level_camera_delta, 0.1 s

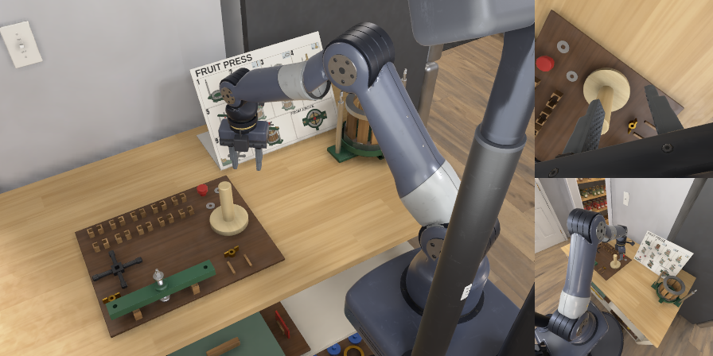R -85 861 974, 1 100 1, 99 0 -15, 48. Base. Camera 1041, -3 68 73, 100 4 0

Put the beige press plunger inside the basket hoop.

R458501475500490501500 B500500500
